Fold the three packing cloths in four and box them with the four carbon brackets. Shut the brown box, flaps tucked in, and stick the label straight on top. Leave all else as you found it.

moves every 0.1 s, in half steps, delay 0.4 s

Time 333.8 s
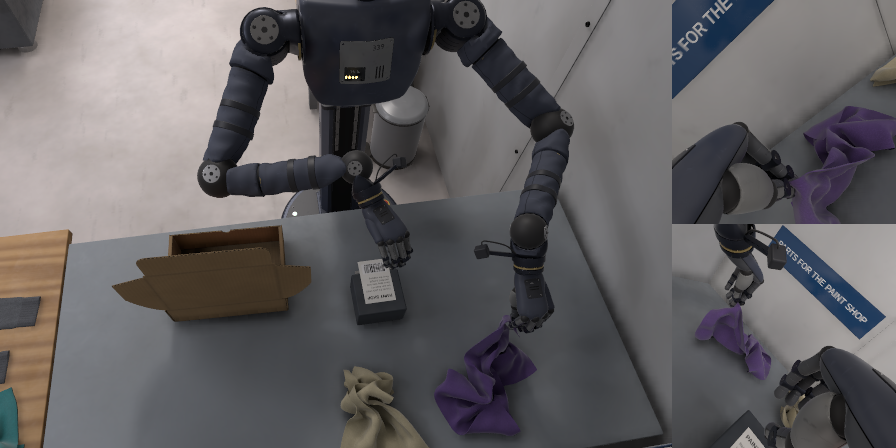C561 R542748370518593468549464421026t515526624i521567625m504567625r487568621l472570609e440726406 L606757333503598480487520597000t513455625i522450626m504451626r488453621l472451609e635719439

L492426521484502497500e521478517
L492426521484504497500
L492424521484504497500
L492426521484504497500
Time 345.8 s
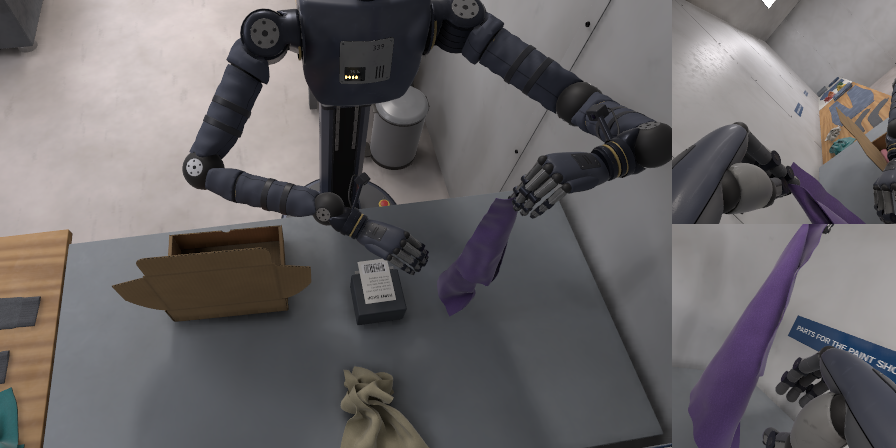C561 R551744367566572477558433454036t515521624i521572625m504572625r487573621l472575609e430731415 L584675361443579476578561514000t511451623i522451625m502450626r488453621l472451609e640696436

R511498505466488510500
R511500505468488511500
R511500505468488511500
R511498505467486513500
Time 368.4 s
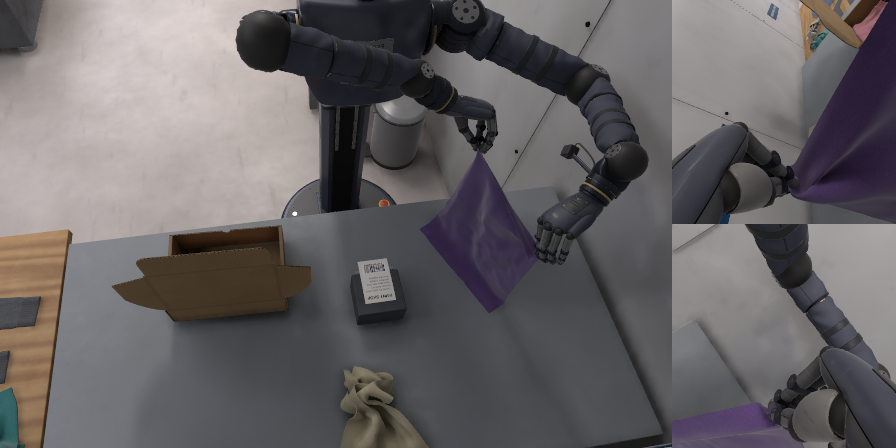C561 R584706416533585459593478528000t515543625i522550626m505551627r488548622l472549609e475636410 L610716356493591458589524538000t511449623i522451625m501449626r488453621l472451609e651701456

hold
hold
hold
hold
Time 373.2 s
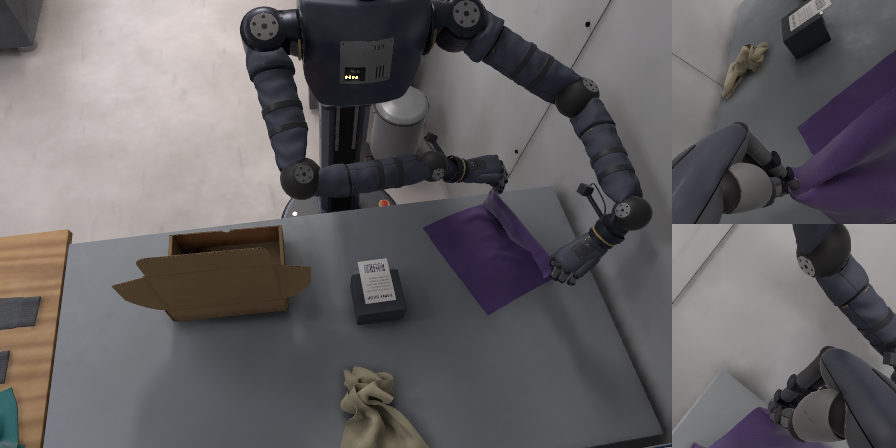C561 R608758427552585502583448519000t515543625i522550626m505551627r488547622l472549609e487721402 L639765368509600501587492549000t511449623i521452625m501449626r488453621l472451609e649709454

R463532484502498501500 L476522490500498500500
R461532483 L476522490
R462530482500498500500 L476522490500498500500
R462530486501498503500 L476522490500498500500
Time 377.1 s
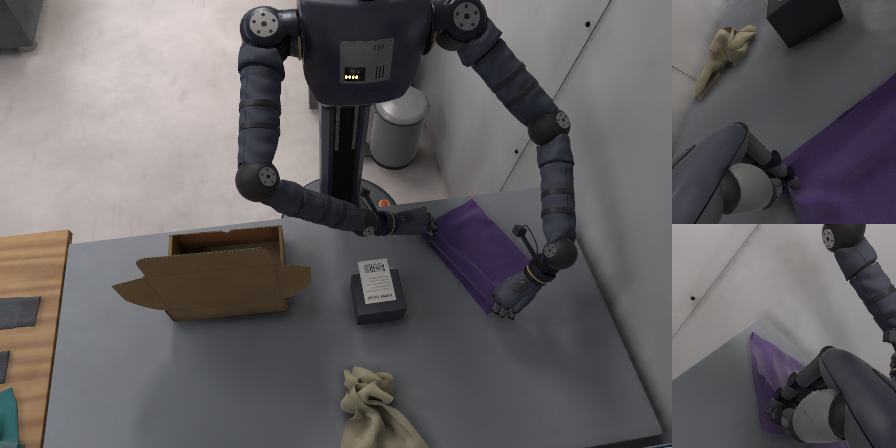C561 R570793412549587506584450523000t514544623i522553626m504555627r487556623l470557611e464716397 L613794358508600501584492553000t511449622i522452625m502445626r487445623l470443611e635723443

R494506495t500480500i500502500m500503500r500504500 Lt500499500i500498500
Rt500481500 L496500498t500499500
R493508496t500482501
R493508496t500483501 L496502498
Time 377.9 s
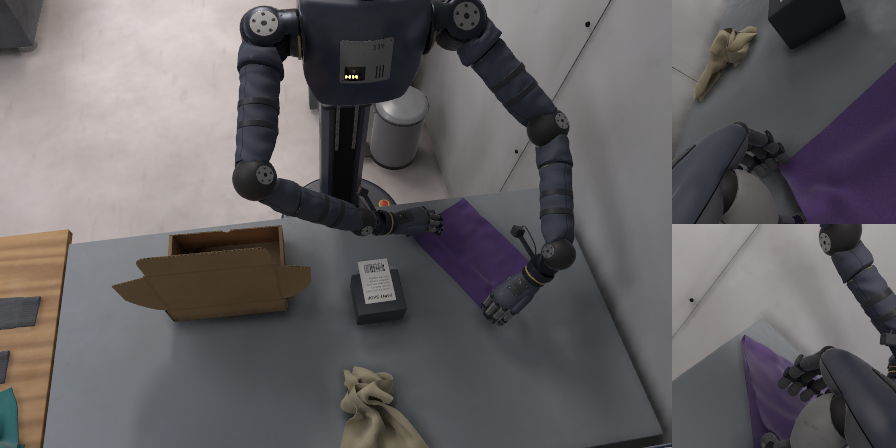C561 R569792411550586507584450523050t515516623i521580625m504581625r488581622l472583609e463714396 L612793357509600500584493553053t515487624i521419625m504420625r488420622l472417609e635723443

Rt500484500
Rt500485500
hold
Rt501486500
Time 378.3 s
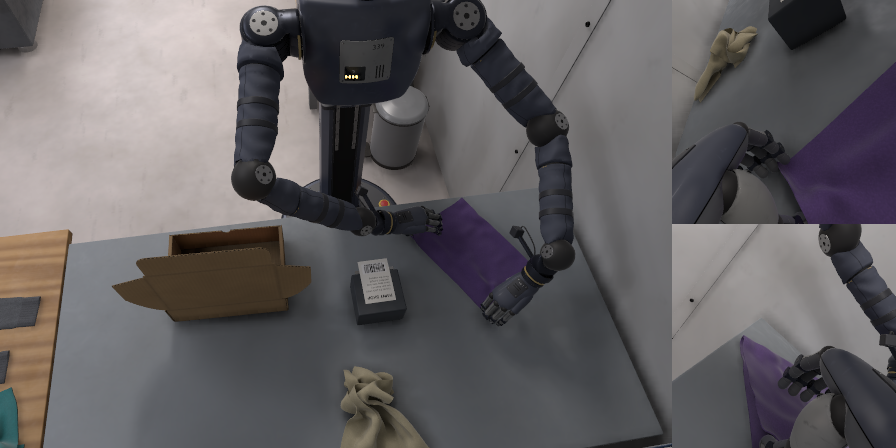C561 R568791411550587507584450523052t515513624i521580625m504581625r487581622l472583609e462714396 L611793357509600500584492553053t515487624i521419625m504420625r488420622l472417609e634723442

Rt501487500
hold
Rt501487499
hold
Rt501487500 Le496508503
Le489522504
Rt501488500 Le484530506
Rt501488500 Le482532505
Rt501489500 Le480530504
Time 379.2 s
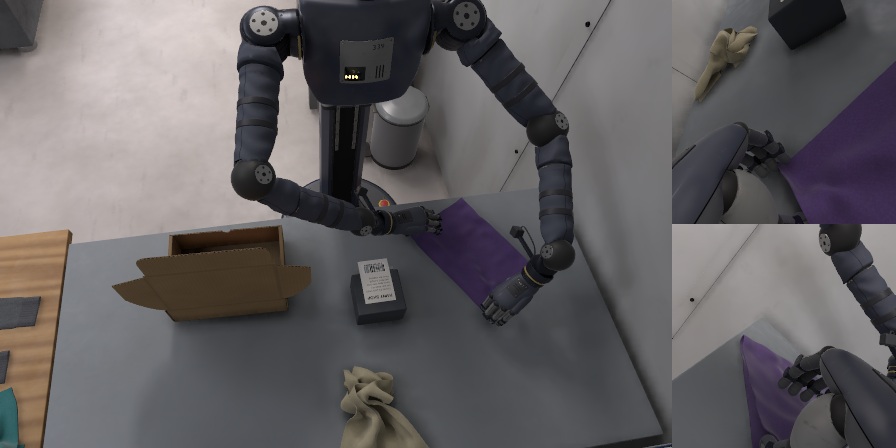C561 R568791411549587506584450523051t515514623i521580625m504581625r487581622l472583609e462714396 L612793357509600500584492553053t515487624i521419625m504420625r488420622l472417609e634723442

Le479530503
Rt501489500 Le477530502
Le475530501
Le478524500
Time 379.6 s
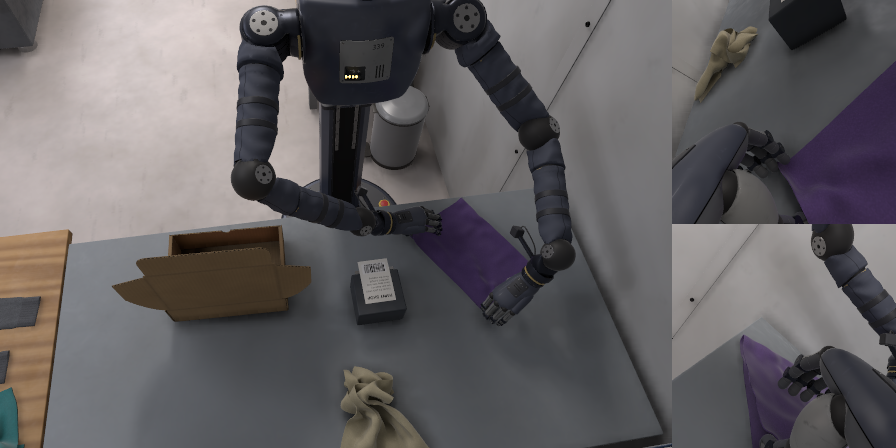C561 R568791411549587506584450523051t515515623i521580625m504581625r487581622l472583609e462714396 L612793357508600500584493553053t515487624i521419625m504420625r488420622l472417609e631729444

hold
hold
hold
R496502498500500504500t501484500i500504500m500504500r500504500l500504500 L499490497
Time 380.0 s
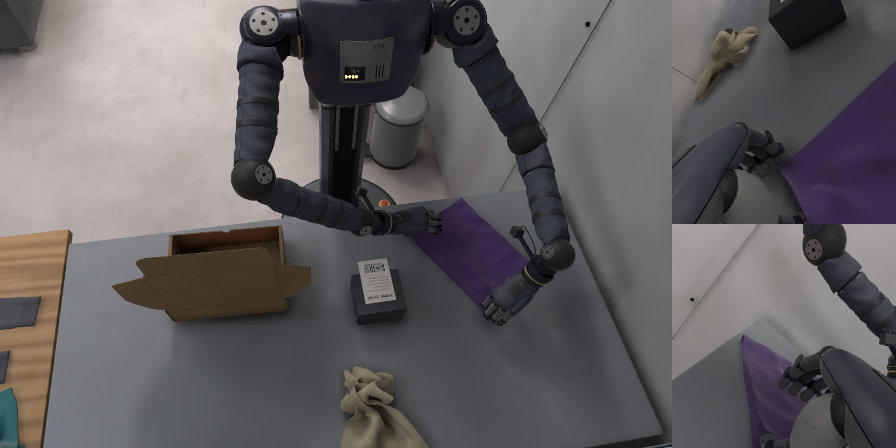C561 R568791411549587506584451523050t516515623i521580625m504581625r487581622l472583609e462714396 L612793357508600500584493553053t515487624i521419625m504420625r488420622l472417609e627735444

R495492496498500508500 L497476496
R496476489499502511500t500485500 L498460499
R497464488498504513500 L500452504499498502500
R504462487497510514500t499502500 L503458512499490506500
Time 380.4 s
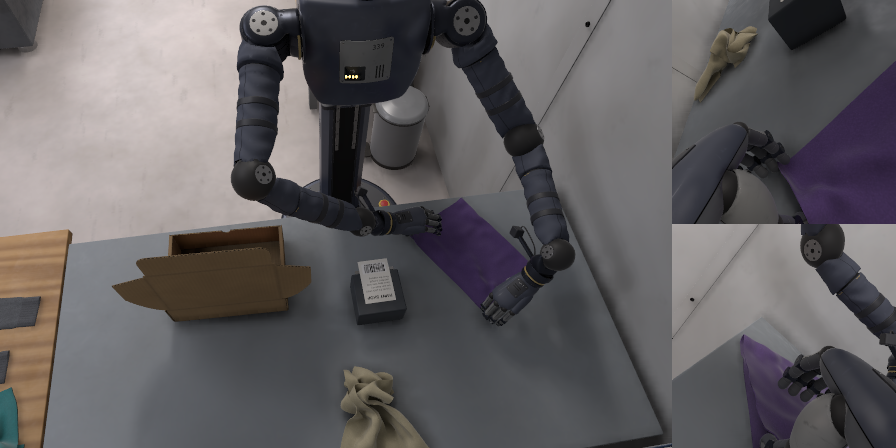C561 R568791411549587506584451523051t515515623i521580625m504581625r487581622l472583609e462714396 L611793357509600500584492553053t515487624i521419625m504420625r488420622l472417609e625737444

R510470489499520515500t499508501 L508472520497478510500
R512476490502526514500t500509501 L512480521496472513500
R510476489500526513500 L515482525495470515500
R511476483500526513500t500503500 L515482528495470515500
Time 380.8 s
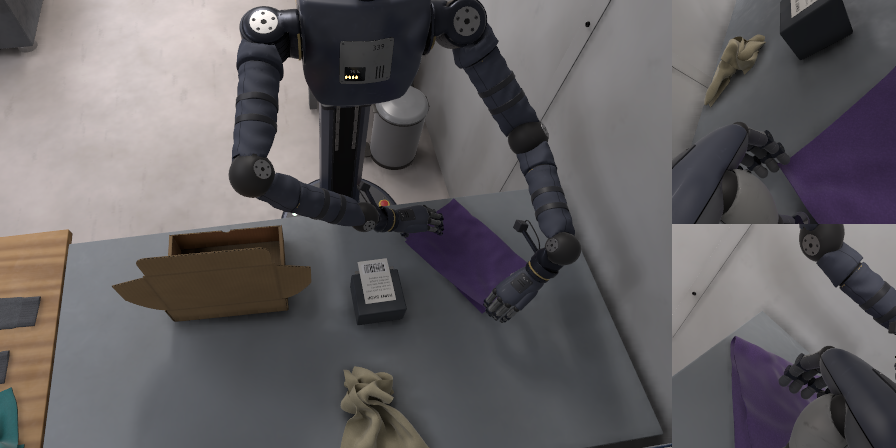C561 R567786409541591504588459522070t516499623i521584625m504584625r487585622l472587609e462707394 L611785357508600500584493554053t515487624i521419625m504420625r488420622l472417609e627735445

R512476479500528513500 L515482532496470513500
R517476479500528513500 L517482537496470513500
R519476480498528513500 L518482540493470514500
R520480481499526511500 L515486543495472515500
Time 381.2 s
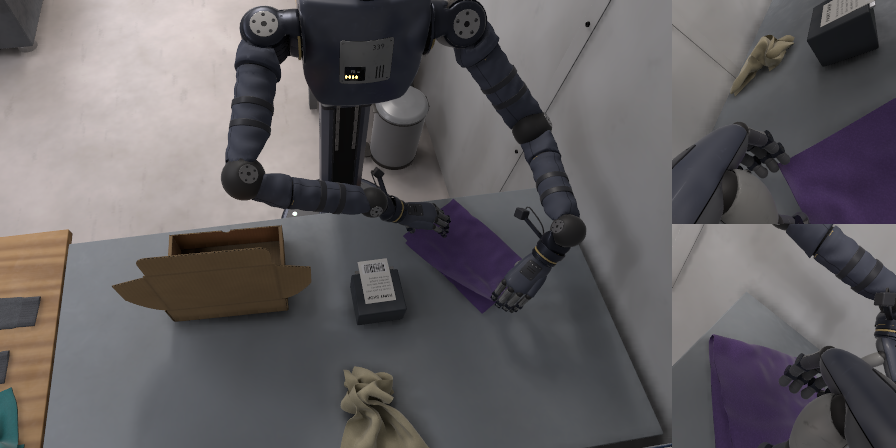C561 R569781406532595498595469505061t515508624i521584625m504585625r487585622l472587609e457714397 L614780362498600497571503570053t515487624i521419625m504420625r488420622l472417609e633737454

R520484481502526510500 L510490543497472514500
R518490482503526508500 L507492537498470513500
R514494485504524506500 L505496531501472512500
R509496491503514504500 L502498519503482508500
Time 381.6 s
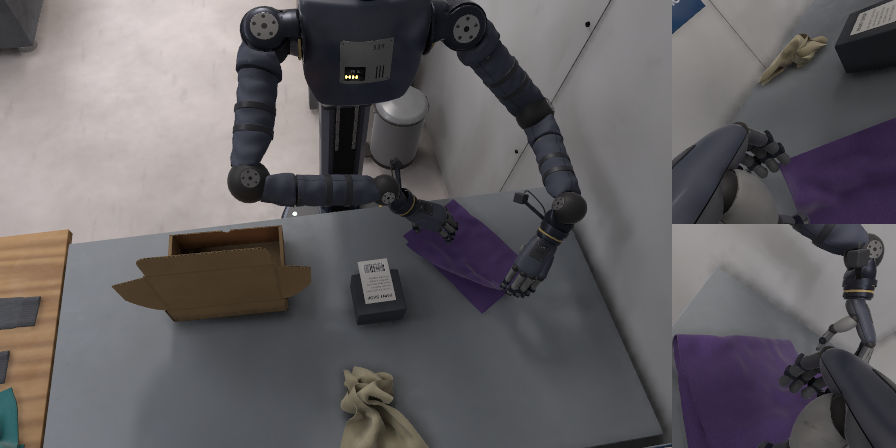C561 R572776401521597493596478485061t515509624i521584625m504585625r487585622l472587609e459720399 L617776369489599492553513584053t515487624i521419625m504420625r488420622l472417609e638739469

hold
R501500498
hold
hold
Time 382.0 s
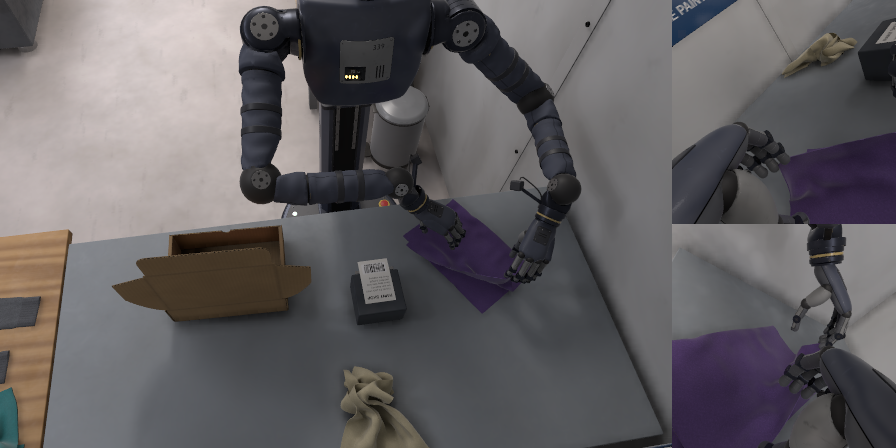C561 R575774398515599493593484467061t515509624i521584625m504585625r487585622l472587609e465723400 L618775377482598488533517593053t515487624i521419625m504420625r488420622l472417609e641739482

hold
L499502502
hold
hold
L502500501
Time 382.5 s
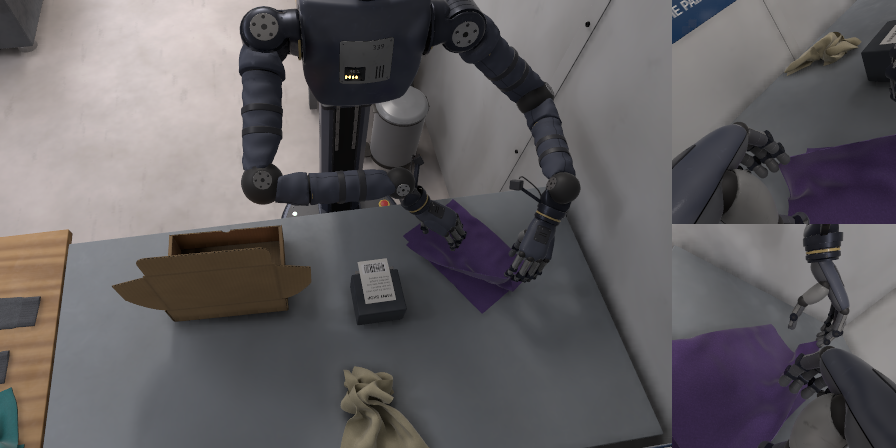C561 R575774397514599493593484467061t515509624i521584625m504585625r487585622l472587609e466723400 L618775377482598489532517593053t515487624i521419625m504420625r488420622l472417609e641739483

hold
hold
L497502496501500498500
L495502493503502495500
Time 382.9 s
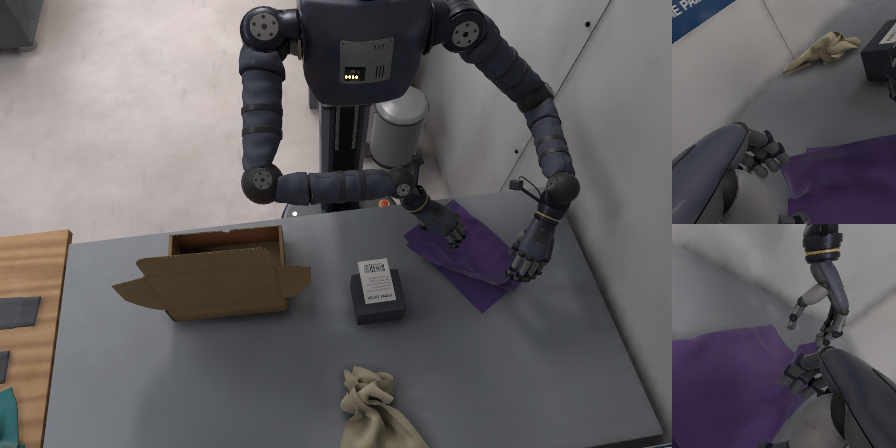C561 R575774397514599493593484467061t515509624i521584625m504585625r487585622l472587609e466723400 L618775377482598489532517593053t515487624i521419625m504420625r488420622l472417609e641739483

L492504489505506494500
L492506485506508492500
L489510481509508491500
L488510479510508489500
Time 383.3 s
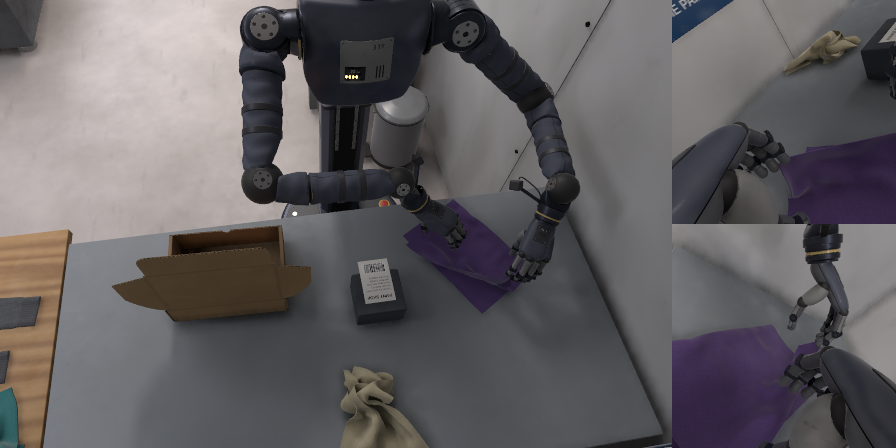C561 R575774397514599493593484467061t515509624i521584625m504585625r487585622l472587609e466723400 L618775377483598489533516593053t515487624i521419625m504420625r488420622l472417609e641739483

L486510478510510489500
L488510479510510489500
L488510479510510489500
L488510479508510488500
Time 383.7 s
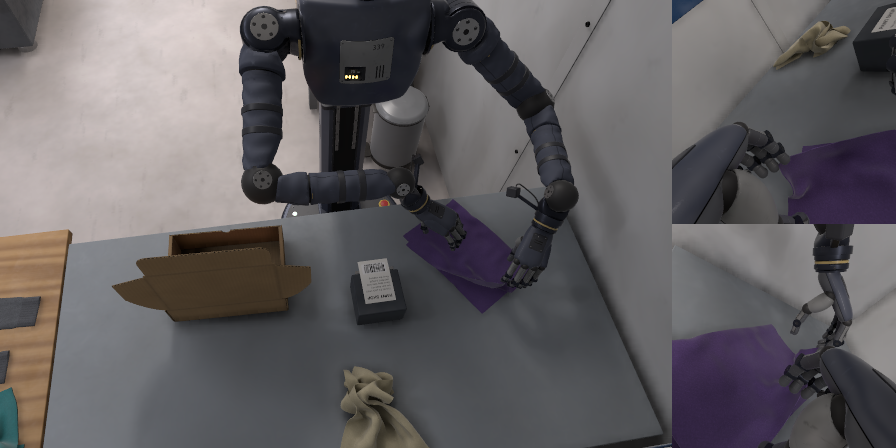C561 R575774397514599493593484467061t515509624i521584625m504585625r487585622l472587609e466723400 L616777374488599496538508592053t515487624i521419625m504420625r488420622l472417609e640739477

L486510480510510489500
L487510480510510489500
L487510480510510489500
L489510481508510488500
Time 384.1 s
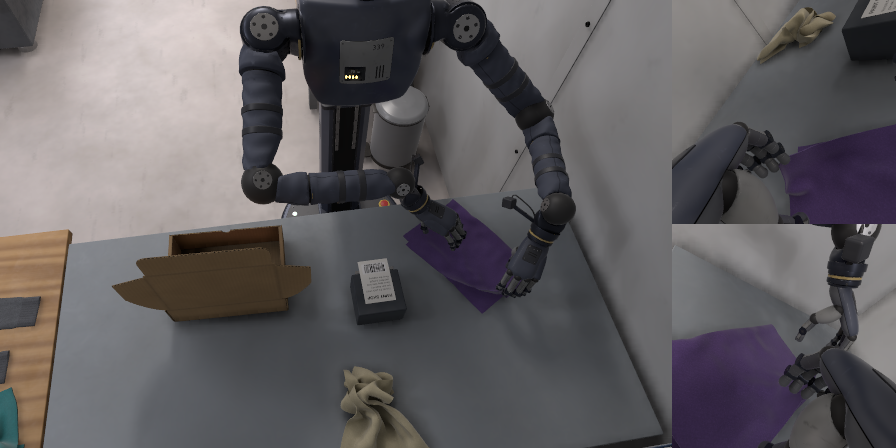C561 R575774397514599493593484467061t515509624i521584625m504585625r487585622l472587609e466723400 L614779369496600504546498589053t515487624i521419625m504420625r488420622l472417609e637739467

L488510483507508490500
L488514483506508492500
L485522481
L483528480
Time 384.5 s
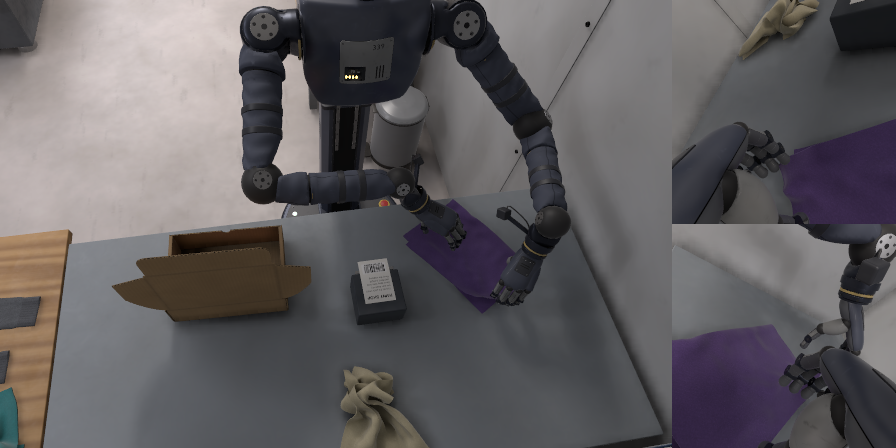C561 R575774397514599493593484467061t515509624i521584625m504585625r487585622l472587609e466723400 L612782365505599511552488585053t515487624i521419625m504420625r488420622l472417609e634738458

L484530483500500500500
L486528487
L490522488
L493514492
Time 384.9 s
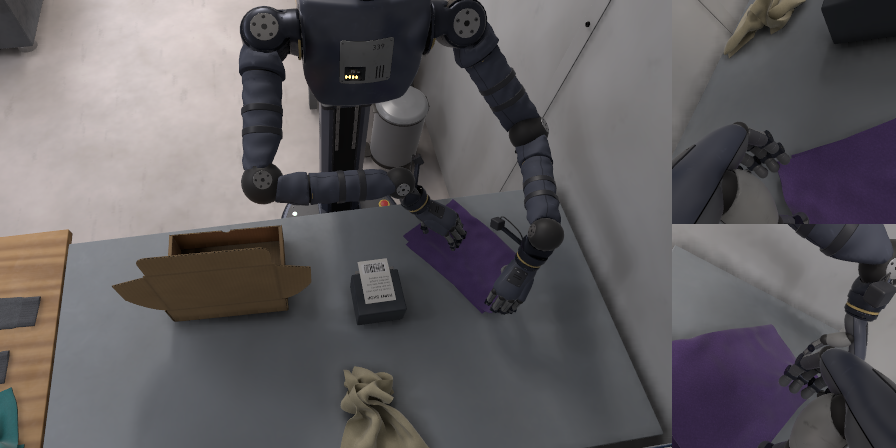C561 R575774397514599493593484467061t515509624i521584625m504585625r487585622l472587609e466723400 L609786361510599514555483582053t515487624i521419625m504420625r488420622l472417609e630738452

hold
hold
L500500500
hold
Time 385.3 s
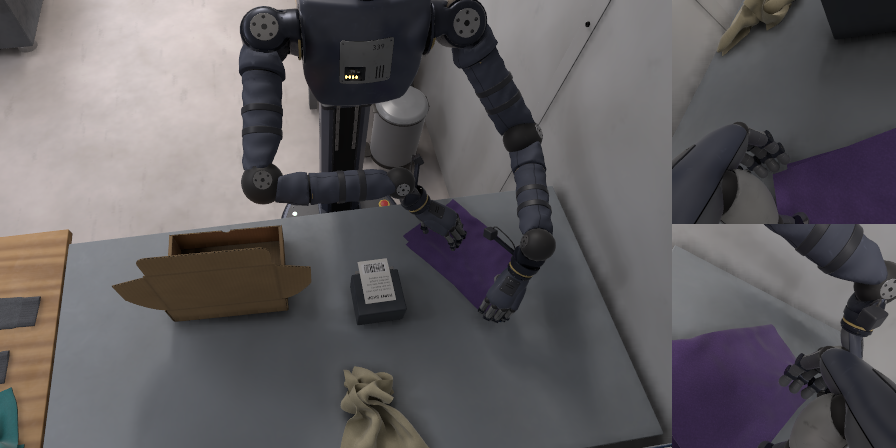C561 R575774397514599493593484467061t515509624i521584625m504585625r487585622l472587609e466723400 L607791359510598514555483582053t515487624i521419625m504420625r488420622l472417609e626739449

hold
R497502501498504499500 L500496500
R494504499497510496500 L498490499
R489506499498516495500 L498484499
R486508497497520492500 L498478499
R482512496496524489500 L498474499
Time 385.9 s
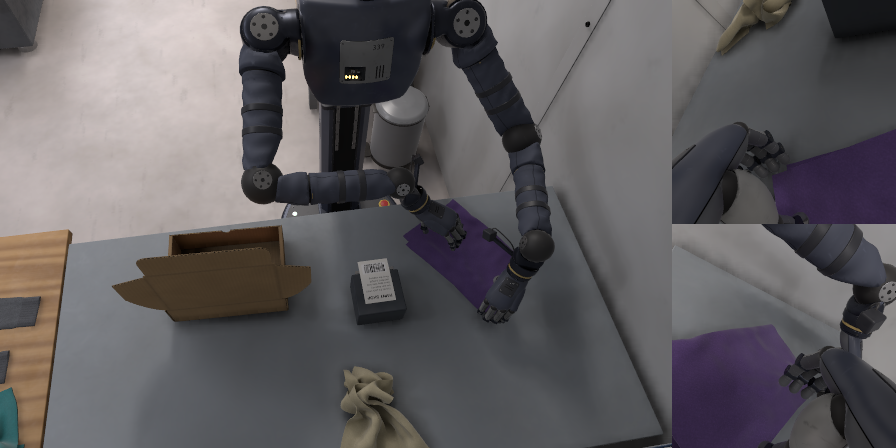C561 R575774397514599492593484467061t515509624i521584625m504585625r487585622l472587609e466723400 L606791358510599514555483582053t515487624i521419625m504420625r488420622l472417609e625739448

R482514496495526488500 L498470499
R481514497495528488500 L498470504
R483514498495528488500 L502472510500498500500
R486512497495522491500 L506476516496492505500
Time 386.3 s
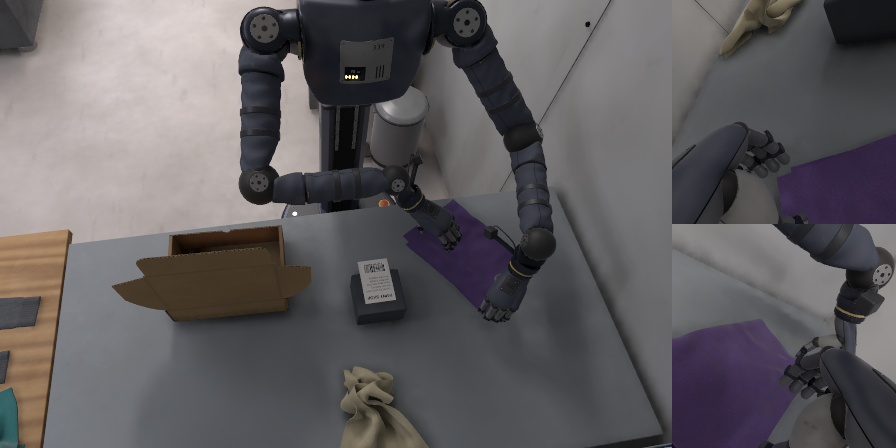C561 R573775397518598488587479456061t515509624i521584625m504585625r487585622l472587609e463728403 L606788358510599514555483582053t515487624i521419625m504420625r488420622l472417609e626739448

R489510499497516496500 L507484521492486512500
R492508498498512499500 L510490529489480514500
R492508498498508499500 L511490532486476515500
R492508498498508499500 L513488537486476515500
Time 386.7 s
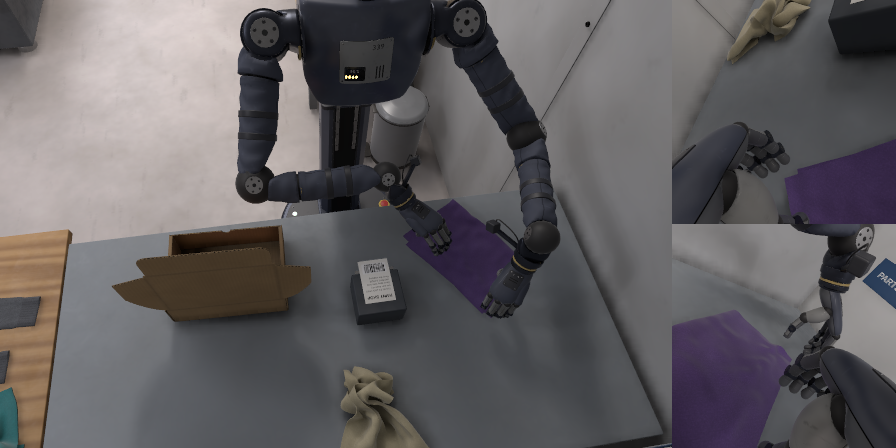C561 R570778396523595481575470441061t515509624i521584625m504585625r487585622l472587609e459739410 L606782359510599513554484583053t515487624i521419625m504420625r488420622l472417609e628737448

R492508498498508499500 L514488540488476516500
R494508499499508497500 L513488542488476516500
R494510499498508499500 L513488542486478515500
R494508499498508499500 L512490544486478515500
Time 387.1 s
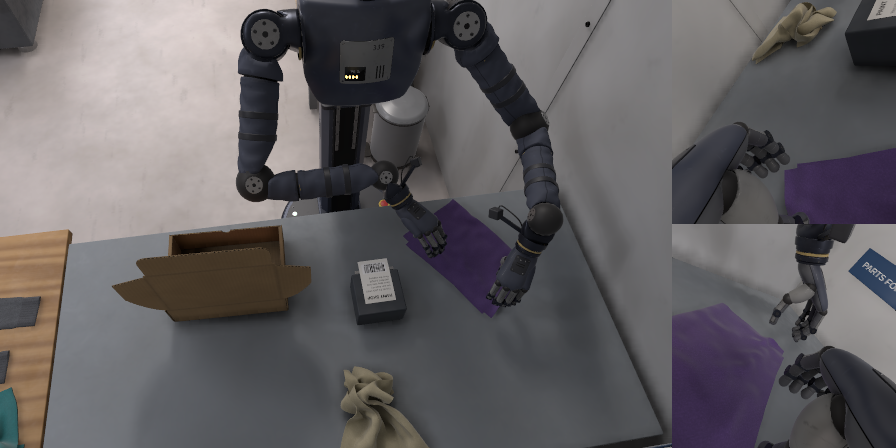C561 R568780395523595478569468435061t515509624i521584625m504585625r487585622l472587609e458743414 L608779365498600505541497591053t515487624i521419625m504420625r488420622l472417609e633740459

R494508499498508499500 L512490544488476516500
R495508497498506499500e498504504 L511492546490476515500
R496510498e500502500 L510496547493474514500
R496510498500502500500e499502502 L509500551498472513500
